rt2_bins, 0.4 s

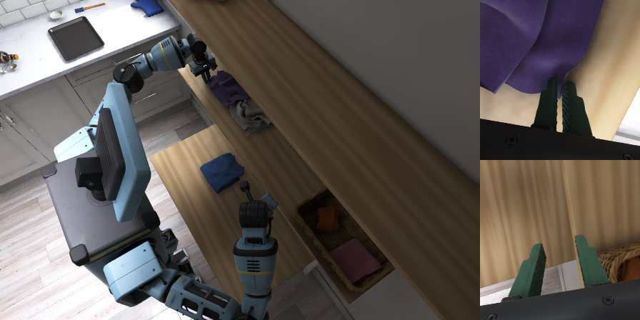R 413 -271 1274, 39 28 -88, 91 4 41, 35. L 579 426 1165, 10 -6 -99, -100 -1 -10, 8. Base. Camera 158 -553 2236, 26 43 -87, 85 -53 -1

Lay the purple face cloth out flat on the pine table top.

0 128 128 128 128 128 128 174 123 128 139 126 124 128 239 128 128 128
